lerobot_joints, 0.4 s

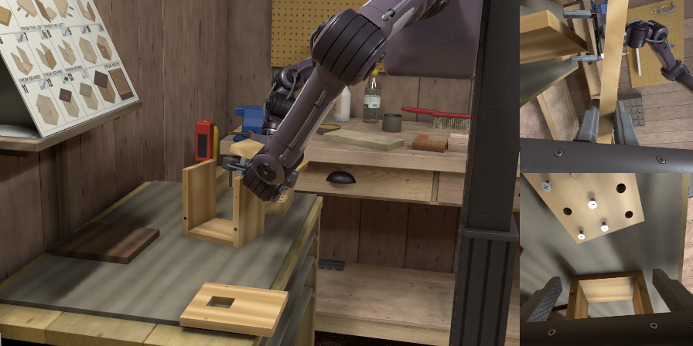R joints 46 51 -80 96 -42 -8 44, 442 -120 106, 13 48 -87, -97 26 0, 110. L joints 42 70 -99 102 2 51 109, 332 120 214, 4 -99 -12, -27 -13 95, 15. Torso joints 921. Base. Camera 19 1569 595, 24 -94 -26, -97 -25 2
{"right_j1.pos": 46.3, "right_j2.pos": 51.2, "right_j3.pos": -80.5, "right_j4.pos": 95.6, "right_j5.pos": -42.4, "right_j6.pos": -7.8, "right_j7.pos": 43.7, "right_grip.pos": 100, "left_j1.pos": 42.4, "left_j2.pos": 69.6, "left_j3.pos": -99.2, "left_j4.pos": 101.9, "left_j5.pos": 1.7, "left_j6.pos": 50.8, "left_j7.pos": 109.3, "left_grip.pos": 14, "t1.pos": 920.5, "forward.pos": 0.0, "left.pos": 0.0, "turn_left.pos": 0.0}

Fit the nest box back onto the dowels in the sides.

{"right_j1.pos": 46.3, "right_j2.pos": 51.3, "right_j3.pos": -80.5, "right_j4.pos": 95.8, "right_j5.pos": -42.3, "right_j6.pos": -7.9, "right_j7.pos": 43.7, "right_grip.pos": 100, "left_j1.pos": 62.4, "left_j2.pos": 64.9, "left_j3.pos": -95.5, "left_j4.pos": 111.5, "left_j5.pos": -26.6, "left_j6.pos": 28.4, "left_j7.pos": 117.1, "left_grip.pos": 0, "t1.pos": 920.6, "forward.pos": 0.1, "left.pos": 0.0, "turn_left.pos": 0.0}
